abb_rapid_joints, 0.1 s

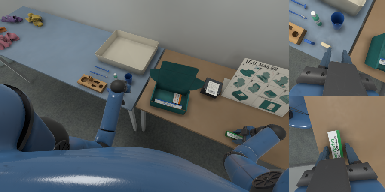R joints 50 20 65 11 -94 -130, 393 -525 816, 4 24 -97, 98 -18 0, 54. L joints 1 -3 111 -4 -78 2, 524 242 934, 50 9 -86, 8 -100 -5, 36. Torso joints 763. Base. Camera 95 14 1671, 48 11 -87, 22 -98 0
T_ROB_R: MoveAbsJ [50.1,20.2,64.6,10.8,-93.8,-129.6], vmax, fine, tool0;
T_ROB_R: g_MoveTo 54.1;
T_ROB_L: MoveAbsJ [1.2,-2.7,111.0,-4.4,-78.4,2.2], vmax, fine, tool0;
T_ROB_L: g_MoveTo 36.3;
Set_torso [762.6];
Set_base [0.0,0.0,0.0];

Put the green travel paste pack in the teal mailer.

T_ROB_R: MoveAbsJ [50.2,20.1,64.9,10.8,-94.0,-129.6], vmax, fine, tool0;
T_ROB_R: g_MoveTo 50.1;
Set_base [0.1,-0.2,0.0];
